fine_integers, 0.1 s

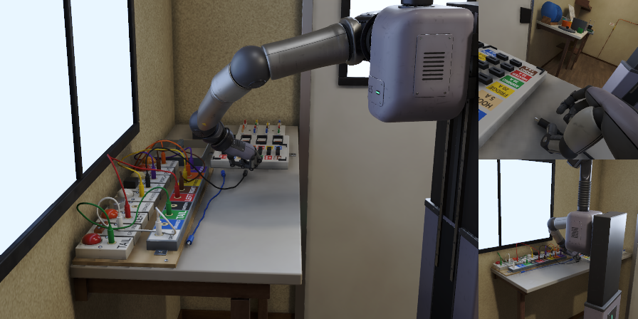R 311 -457 19, -13 -50 -86, -97 26 0, 10, tips 14 23 90, 14 56 91, 5 36 63, -8 33 56. Base. Camera 586 1248 543, -14 -95 -28, -99 15 0
31134,-45749,1864,16248,-21248,4527,1018,1437,2311,9034,1441,5559,9149,547,3619,6260,-837,3343,5571,0,0,0

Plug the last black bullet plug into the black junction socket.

31199,-45849,1055,16242,-21271,4518,1021,1484,2313,9006,1437,5544,9149,546,3625,6276,-838,3343,5560,-2,-3,0
